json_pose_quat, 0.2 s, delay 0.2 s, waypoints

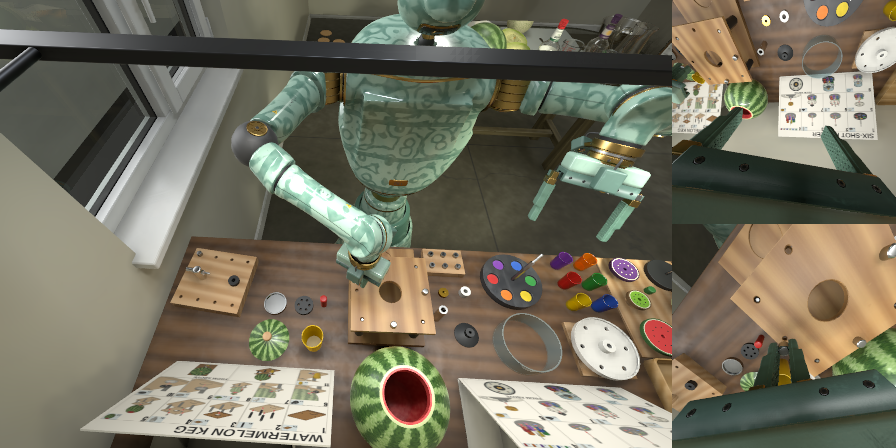R 504 -124 187, 0 0 -100, 49 87 0, 14. L 473 249 421, 47 -17 -87, 34 94 1, 110. Base. Camera 810 -176 877, -56 -2 -83, -5 100 1
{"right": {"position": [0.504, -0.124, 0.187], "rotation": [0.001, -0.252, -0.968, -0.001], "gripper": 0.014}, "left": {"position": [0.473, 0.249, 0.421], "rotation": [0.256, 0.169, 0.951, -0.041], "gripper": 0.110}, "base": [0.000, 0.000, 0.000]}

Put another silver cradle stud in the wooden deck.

{"right": {"position": [0.509, -0.125, 0.177], "rotation": [0.000, -0.252, -0.968, -0.002], "gripper": 0.009}, "left": {"position": [0.472, 0.249, 0.422], "rotation": [0.256, 0.169, 0.951, -0.040]}, "base": [0.000, 0.001, 0.000]}
